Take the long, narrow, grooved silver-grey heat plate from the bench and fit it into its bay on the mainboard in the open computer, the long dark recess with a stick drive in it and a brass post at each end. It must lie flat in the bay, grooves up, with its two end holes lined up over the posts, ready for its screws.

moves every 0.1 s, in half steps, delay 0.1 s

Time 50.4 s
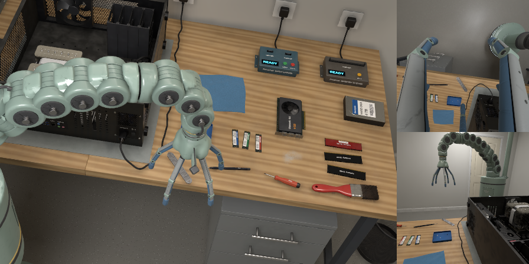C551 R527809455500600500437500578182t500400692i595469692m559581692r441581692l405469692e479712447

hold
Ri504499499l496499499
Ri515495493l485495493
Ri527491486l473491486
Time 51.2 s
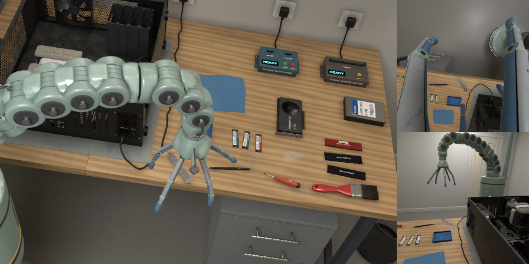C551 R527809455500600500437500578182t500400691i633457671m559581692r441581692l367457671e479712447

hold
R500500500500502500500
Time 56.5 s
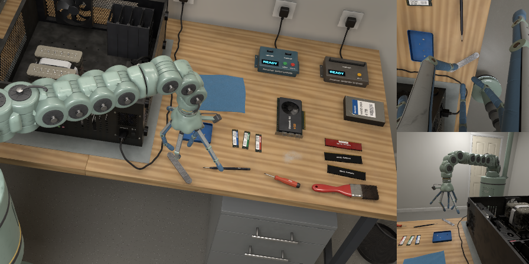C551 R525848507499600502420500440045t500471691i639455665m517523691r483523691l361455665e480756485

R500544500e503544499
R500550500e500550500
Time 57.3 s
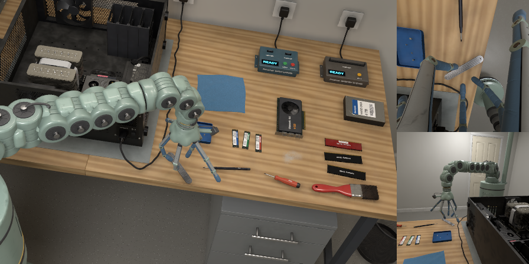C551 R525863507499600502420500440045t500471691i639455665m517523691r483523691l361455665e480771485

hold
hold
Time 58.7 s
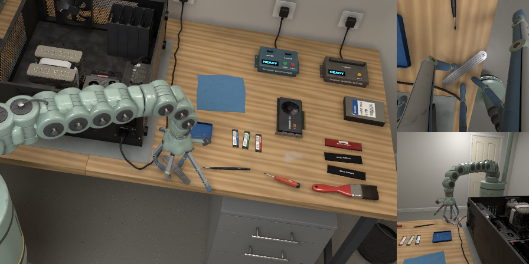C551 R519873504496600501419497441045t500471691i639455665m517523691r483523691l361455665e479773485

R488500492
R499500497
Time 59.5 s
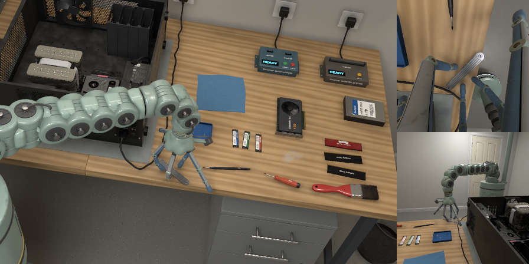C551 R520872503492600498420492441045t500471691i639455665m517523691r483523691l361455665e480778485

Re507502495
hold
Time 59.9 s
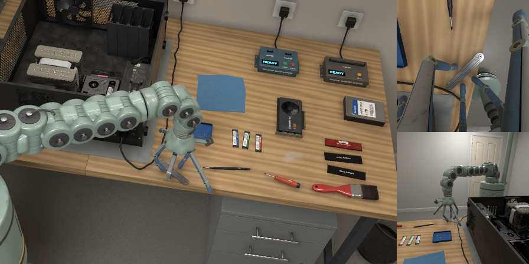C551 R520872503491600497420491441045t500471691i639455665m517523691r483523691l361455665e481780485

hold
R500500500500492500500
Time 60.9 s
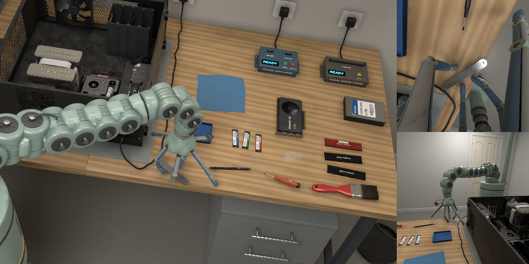C551 R521873503492600497435492424044t500473690i639455665m517523691r483523691l361455665e482782484

Rt500497502
hold
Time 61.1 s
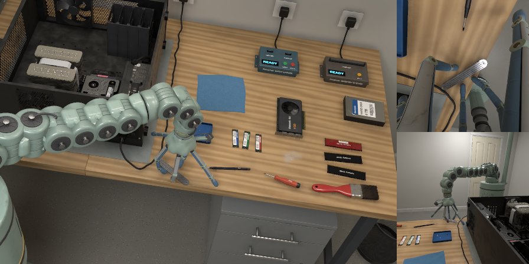C551 R521873503492600497435493424044t500473690i639455665m517523691r483523691l361455665e482782484

Rt500502501m498497500r502497500
Rt500503501
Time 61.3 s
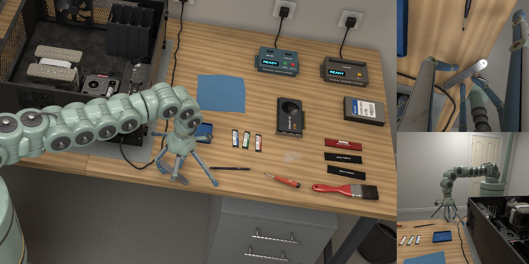C551 R521873503492600497435493424044t500473691i639455665m517523691r483523691l361455665e482781484

Rt500504500m498497500r502497500
Rt500504500m498497500r502497500
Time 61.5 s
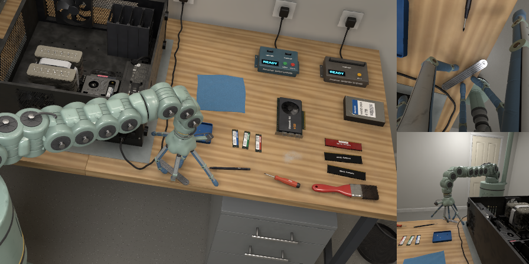C551 R521873503493600497435493424039t500475691i639455665m515521691r485521691l361455665e482781484

Rt500504500m498497500r502497500
Rt500504500m498497500r502497500
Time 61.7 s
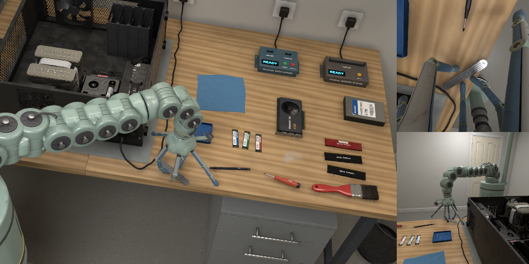C551 R521873503493600497435493424036t500476691i639455665m514520691r486520691l361455665e482781484

Rt500504500m498497500r502497500
Rm498497500r502497500
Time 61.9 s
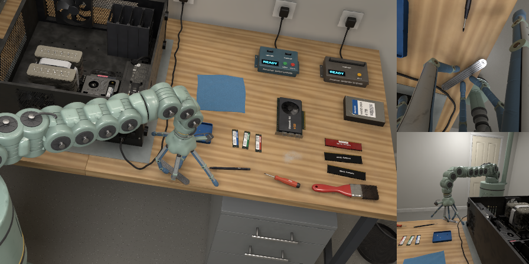C551 R521873503493600497435493424031t500479691i639455665m513518691r487518691l361455665e482781484

Rt500503501m498497501r502497501
Rt500503501m498497501r502497501
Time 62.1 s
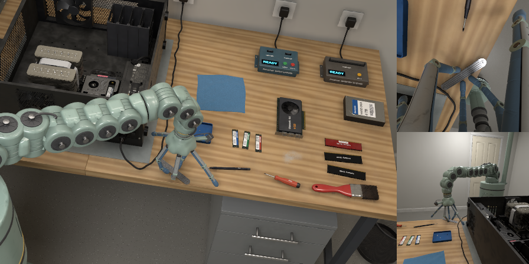C551 R521873503493600497435493424027t500481691i639455665m512516691r488516691l361455665e482782484

Rt500504500m497496500r503496500
Rt500501500m499498499r501498499
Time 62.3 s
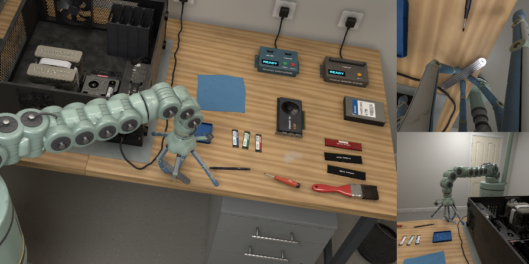C551 R521873503493600497435493424025t500482692i639455665m511515692r489515692l361455665e482782484

Rt500511496i496501504m494492496r506491496l504501504
Rt500522491i491503508m489484492r511484492l509503508
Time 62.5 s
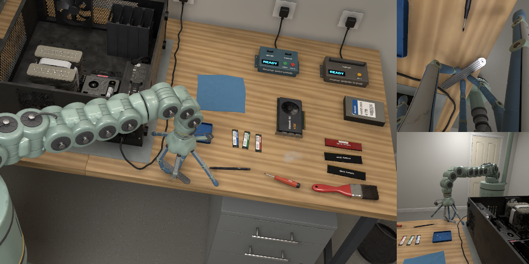C551 R521873503493600497435493424023t500482692i639455665m510514692r490514692l361455665e482782484

Rt500529486m485480489r514480489
Ri491503507m487482490r512483491l509503507
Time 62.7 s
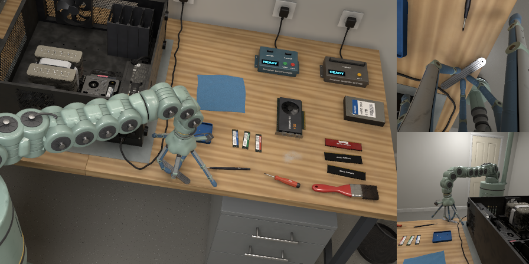C551 R521873503492600497435492424017t500483691i632457671m508511690r492511690l368457671e482782484

R496504498i491503507m489484492l509503507
R496496498t500527487i491503507m489484492r511483491l509503507
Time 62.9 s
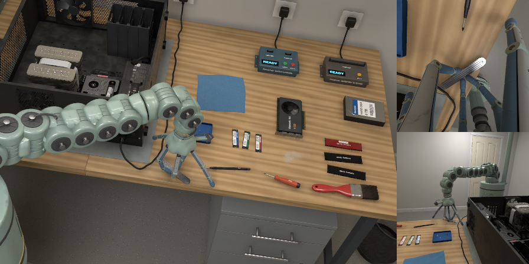C551 R521873502492600496435492424017t500483691i628459675m508511690r492511690l372459675e482782484

R498486499i490503506m489483492r511483491l510503506
R499476502i490503506m489482491r512482491l510503506
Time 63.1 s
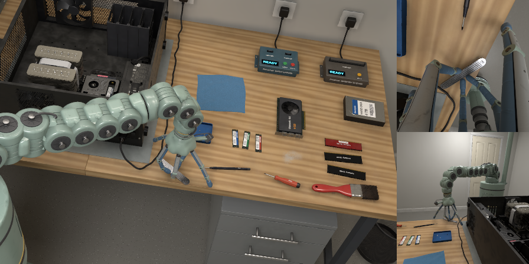C551 R521872502492600496435492424017t500484690i621461679m508511690r492511690l379461679e482781484

R499472502i491503506m489482491r511482491l509503505
R500474500t500526488i490503505m489482491r511482491l510503505
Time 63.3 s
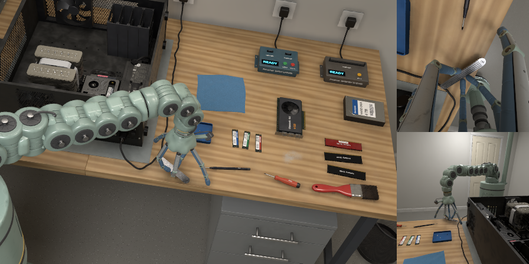C551 R520870502492600496435492424017t500484690i615463683m508511691r492511691l385463683e482779484

R503480499i493502503m489482490r511482490l508503504
Rm489482490r511482490l507502503
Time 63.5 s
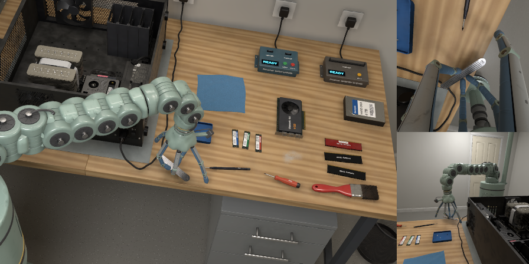C551 R521867502492600496435492424017t500484690i608465687m508511691r492511691l392465687e482776484

R500500500i496501502m489482490r511481490
Rm489482490r511481490l503501501
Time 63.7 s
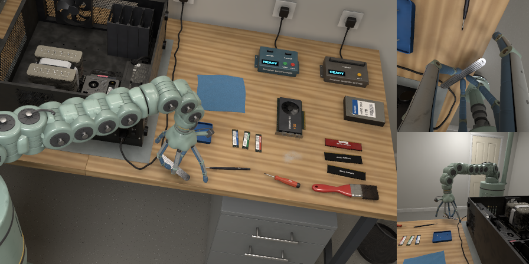C551 R521867502492600496435492425017t500484690i606465687m508511691r492511691l396466688e482776484

Rm489482490r511481490
R500490500500498500500m489482490r511481490
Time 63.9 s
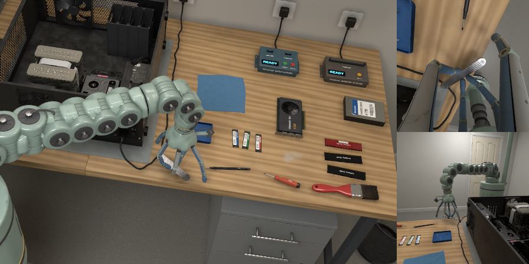C551 R521867502492600496435492425017t500484690i603466689m508511691r492511691l397467689e482776484

R501474498501494498500m489481490r511481490
R502450496500486496500m490481490r510481490
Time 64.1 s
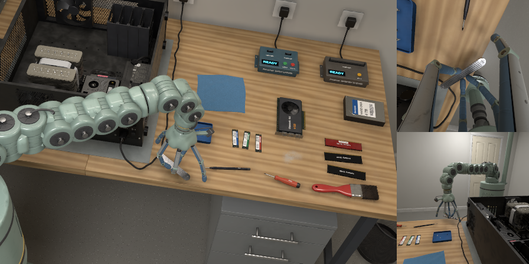C551 R521865502492600496436492424017t500484690i603467689m508511691r492511691l398467689e482775484

R502430492497478496500m490481490r510481490
R505410494498468495500m490481490r510481490
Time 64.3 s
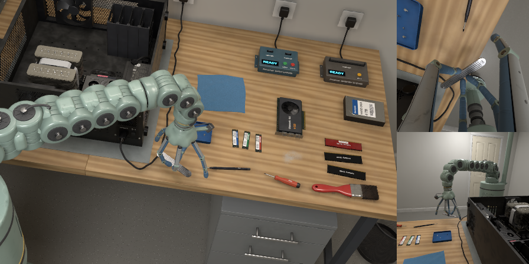C551 R521859502494600496440493420017t500484690i603467689m508511691r492511691l398467689e481769484

R505402491498462495500m490481490r510481490
R507394490497460492500m490481490r510481490
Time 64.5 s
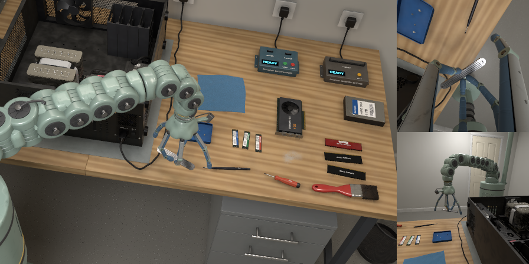C551 R522850501497600495451494413017t500484690i603467689m508511691r492511691l398467689e480760484

R507394490497460492500m490481490r510481490
R505394491497460492500m490481490r510480490
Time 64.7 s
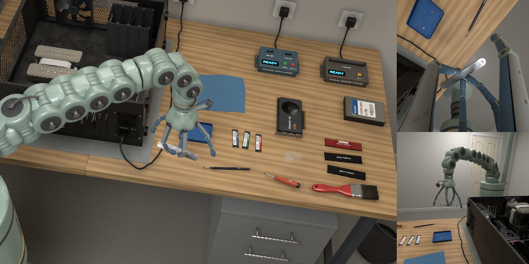C551 R523838500501600494464494407017t500484690i603467689m508511691r492511691l398467689e477750483

R503392495499458493500m490481490r510480490
R492398507496452494500m490481490r510480490
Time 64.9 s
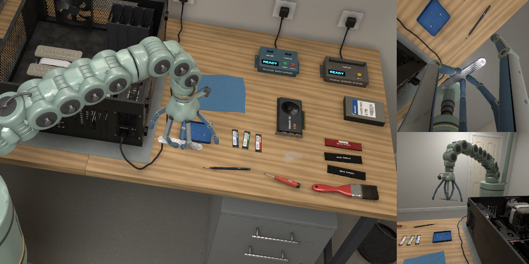C551 R523827499505600494479495402017t500484690i603467689m508511691r492511691l398467689e475740481

R477406522495446493500m491481490r509480490
R458422543495444493500m491481490r509480490
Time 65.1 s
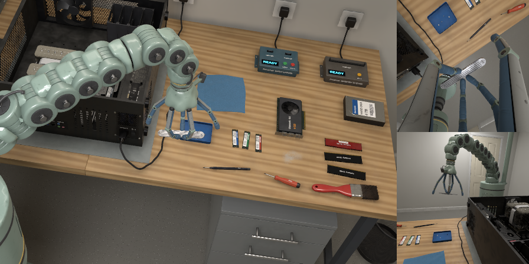C551 R523816500509599494497494400017t500484690i603467689m508511691r492511691l398467689e471732480

R444446561496444494500m491480490r509480490
R436474577496446495500m491480490r509480490
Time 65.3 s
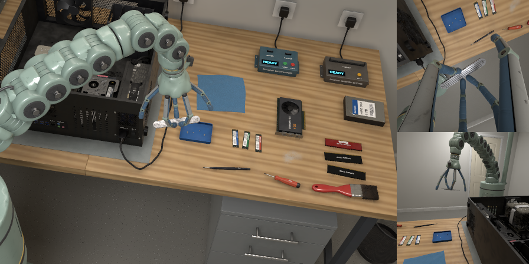C551 R518808505514599495518492402017t500484690i603467689m508511691r492511691l398467689e465725482

R431492582495452497500m491480490r509480490
R430502581495456497500m491480490r509480490
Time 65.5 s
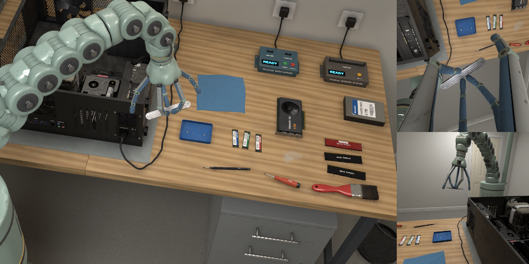C551 R511806514517599496536490407017t500484690i603467689m508511691r492511691l398467689e458720485

R430504581497458496500m491480490r509480490
R429504583497458496500m491480490r509480490
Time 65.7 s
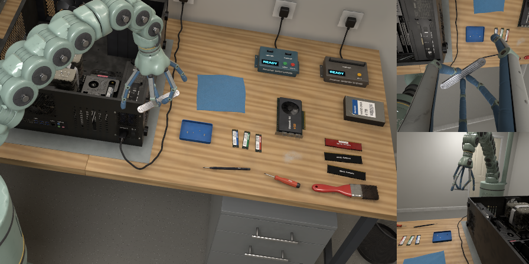C551 R503806522519598497551488415017t500484690i603467689m508511691r492511691l398467689e452719490

R430506581496458498500m491480490r509479490
R430506581497458496500m492480490r508479490
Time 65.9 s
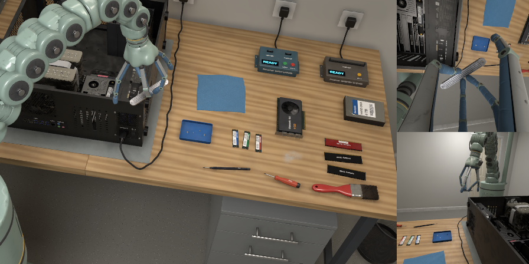C551 R496807531520598499563486424017t500484690i603467689m508511691r492511691l398467689e446718495

R430506579497458496500m492480490r508479490
R430504581496456495500m492480490r508479490
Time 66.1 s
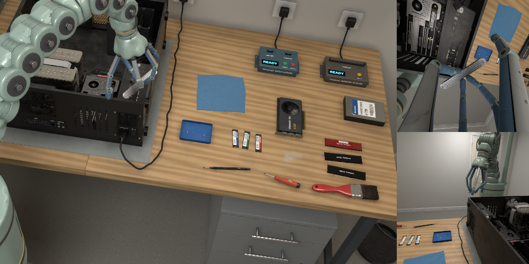C551 R488807540522598500574484435017t500484690i603467689m508511691r492511691l398467689e440718499

R433504583496456495500m492480490r508479490
R431506582497458496500m492480490r508479490
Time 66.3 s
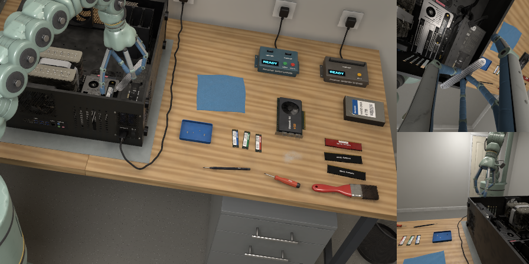C551 R481808549524597502583481448017t500484690i603467689m508511691r492511691l398467689e435720504

R430506581496458498500m492480490r508479490e467528535
R434512576496458498500m492479490r508479490e477538536
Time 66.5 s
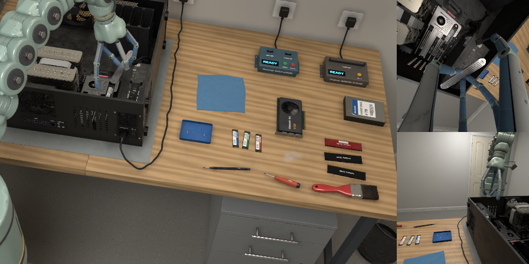C551 R474808558524597505590479462017t500484690i603467689m508511691r492511691l398467689e431722508

R440528568496462500500m492479490r508479490
R454552555495472502500m492479490r508479490
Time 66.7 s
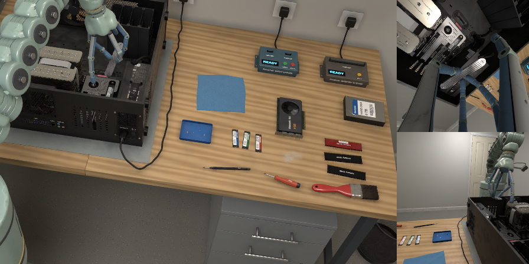C551 R467810566524597506595478477017t500484690i603467689m508511691r492511691l398467689e428726512

R476572535492482503500m493479490r507479490
R491586513491492504500m493479490r507479490
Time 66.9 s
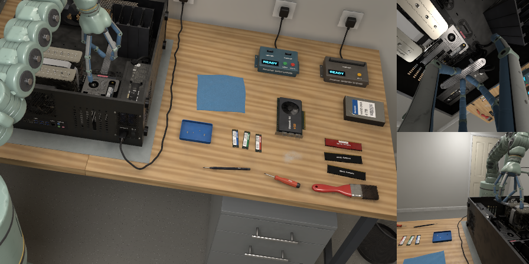C551 R462816571523597505596478486017t500484690i603467689m508511691r492511691l398467689e427732517

R498588508493498505500m493479490r507478490
R501586503493500505500m493479490r507478490
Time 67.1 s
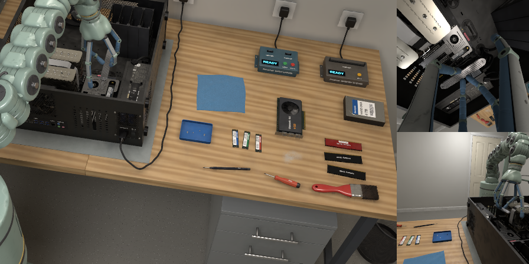C551 R462826572521598502597479489017t500484690i603467689m508511691r492511691l398467689e428740520

R502580501494500504500m493479490r507478490
R502570501495500502500m493479490r507478490
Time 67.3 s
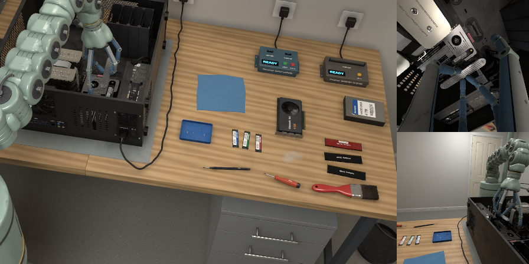C551 R462835572519598500598481489017t500484690i603467689m508511691r492511691l398467689e430748523

R500568500495500502500m493479490r507478490
R502558501496500503500m493479490r507478490
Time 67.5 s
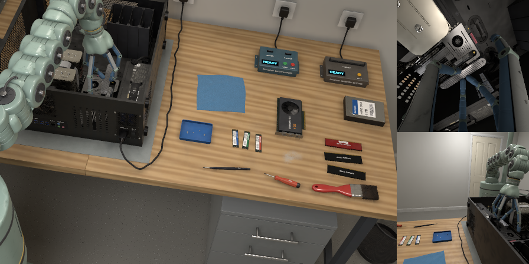C551 R462842572519598497598481490017t500484690i603467689m508511691r492511691l398467689e431755525

R500542500496500503500m493479490r507478490
R500522500m494478490r506478490
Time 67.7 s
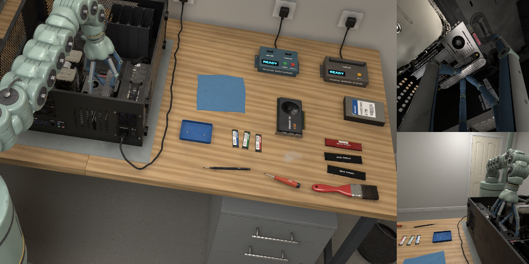C551 R462849572517598496598482490017t500484690i603467689m508511691r492511691l398467689e432761526

R500510500m494478490r506478490
Rm494478490r506478490
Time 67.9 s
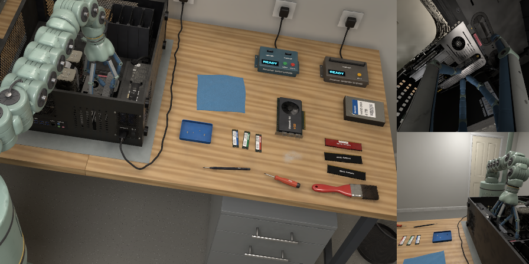C551 R462850572517598495598482490017t500484690i603467689m508511691r492511691l398467689e432764527

Rm494478490r506478490
Rm494478490r506477490
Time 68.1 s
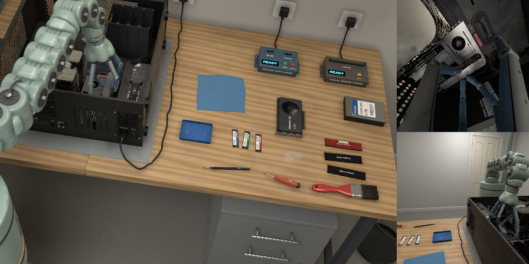C551 R462850572517598495598482490017t500484690i603467689m508511691r492511691l398467689e432764527

R501506498t500520492i499500500m497482493r503481493
R502516501t500516494m500486495r500485495
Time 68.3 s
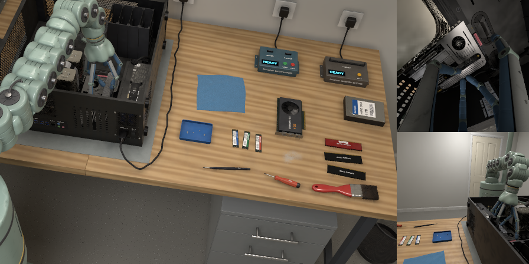C551 R462851572517598495598482490017t500484690i603467689m508511691r492511691l398467689e432764527

R502524501t500513495m502488496r498487496
R502526501t500511496m503490497r497489497
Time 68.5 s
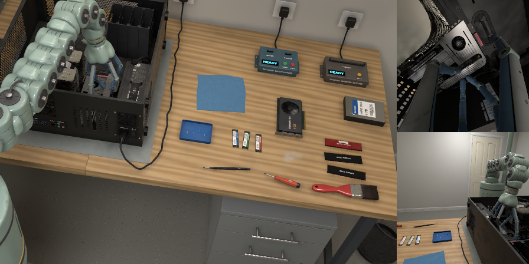C551 R462853572517598495598482490017t500484690i602467690m508511691r492511691l398467689e432765527

R502524501t500510497m504492498r497491498
R501518503t500509497m504493498r497492498
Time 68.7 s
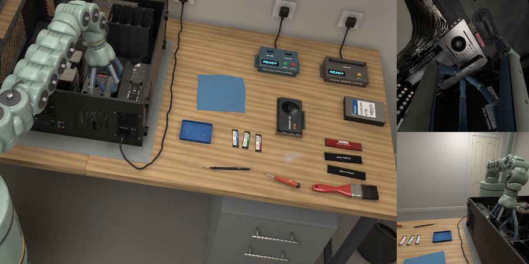C551 R462855571517598495598482490018t500483690i602467690m508512691r492511691l398467689e432767528

R499514502t500508497i501500500m503493499r497493498
R499510502m503493499r497493499
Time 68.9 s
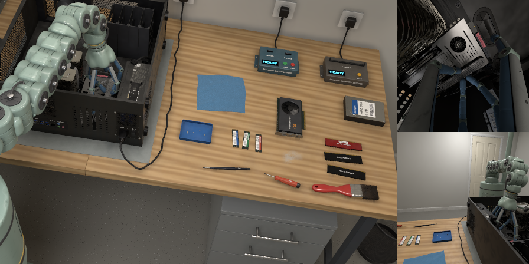C551 R462857572517598495598482490018t500484691i602467689m509512691r491512691l398467689e432769528

R499508502t500507498m503494499r497494499
Ri501500499m502494499r498494499l499500500
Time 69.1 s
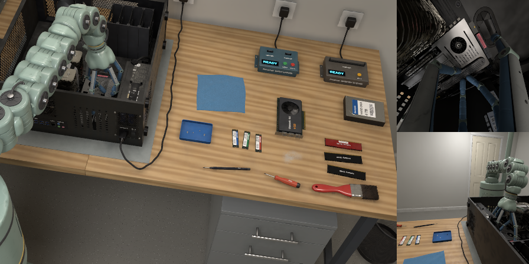C551 R462859572517598495598482490019t500484690i603467689m509512691r491512691l398467689e432769528

Rt500506498i502499499m502494499r498494498l498499499
Rm502494499r498494499l497499499
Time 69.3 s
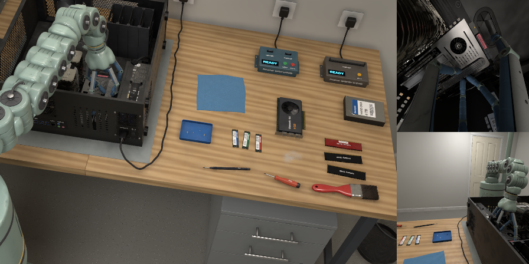C551 R462859572517598495598482490019t500484691i603467689m509512691r491512691l397467689e432770528

Ri503499499m502494499r498494499l497499499
R500498500503500499500i502499499m502494499r498494499l497499499
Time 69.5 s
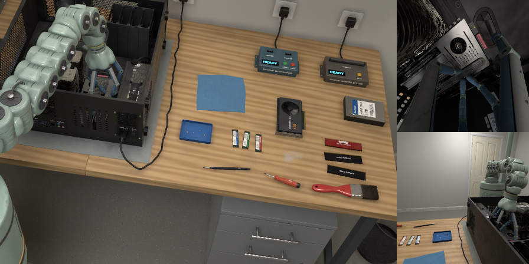C551 R462859572517598495598482490019t500484691i605466688m509512691r491512691l395466688e432770528

R500500500504500500500i502499499m502494498r498494498
R501502498m502494498r498494498
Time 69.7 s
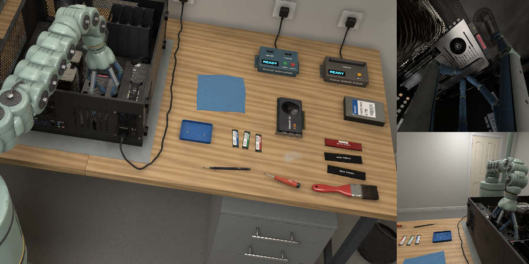C551 R462859572518598497598482490019t500484691i606465688m509512691r491512691l393465687e432769528

Rm502494499r498494499l499500499
Ri501500499m502494499r498494499
